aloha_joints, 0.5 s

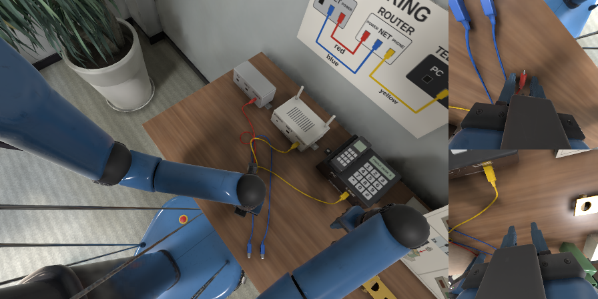R joints 3 6 98 0 -104 -4, 471 -240 103, 0 0 -100, 1 -100 0, 33. L joints -46 -4 93 0 -89 -104, 309 -20 15, 0 0 -100, -50 87 0, 33. Torso joints 761. Base. Camera 199 -70 754, 22 30 -93, 81 -59 0
[-0.799, -0.071, 1.627, 0.003, -1.554, -1.823, 0.35, 0.060, 0.105, 1.703, -0.003, -1.810, -0.074, 0.35, 0.761, 0.000, 0.000, 0.000]

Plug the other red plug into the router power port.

[-0.798, -0.071, 1.623, 0.003, -1.549, -1.824, 0.00, 0.060, 0.105, 1.702, -0.003, -1.810, -0.075, 0.35, 0.761, 0.000, 0.000, 0.000]
